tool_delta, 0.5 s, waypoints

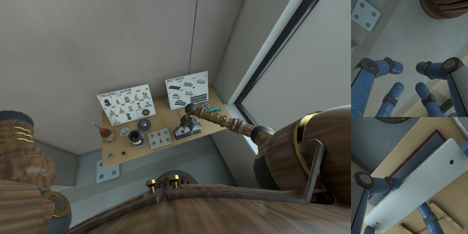R 105 913 447, 1 100 -1, -30 1 95, 49, tips 0 -35 178, 120 0 174, 0 34 178, -121 0 175. L -575 625 -218, 0 100 0, 98 0 18, 40, tips 0 30 179, 30 0 179, 0 -29 179, -30 0 179. Base. Head -10 58. Camera 1799, 0 85 53, 100 0 0

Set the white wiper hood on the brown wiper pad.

R500500515499499500486t500514494i495500502m500481492r504500502 L500500500500500500501t500500500i500500500m500500500r500500500 B500500500
